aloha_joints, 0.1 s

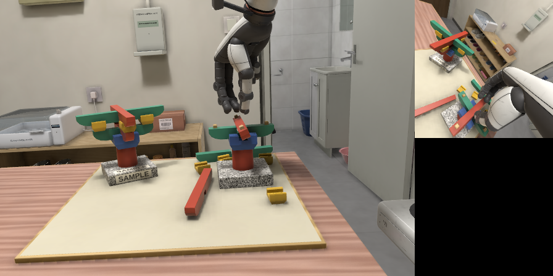R joints -5 -5 98 -58 92 46, 544 -52 185, -4 8 -100, 43 -90 -9, 33, tips 21 39 177, 34 93 178, 9 94 178, -14 57 93, -30 55 85. Torso joints 383. Base. Camera 611 768 324, 1 -97 -25, -100 1 -6
[-0.091, -0.091, 1.704, -1.013, 1.609, 0.809, 0.24, 0.021, 0.039, 0.177, 0.034, 0.093, 0.178, 0.009, 0.094, 0.178, -0.014, 0.057, 0.093, -0.030, 0.055, 0.085, 0.383, 0.000, 0.000, 0.000]

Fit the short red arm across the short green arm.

[-0.034, -0.124, 1.732, -0.892, 1.487, 0.659, 0.24, 0.021, 0.039, 0.177, 0.034, 0.094, 0.178, 0.009, 0.094, 0.178, -0.014, 0.057, 0.093, -0.030, 0.055, 0.084, 0.383, 0.000, 0.000, 0.000]
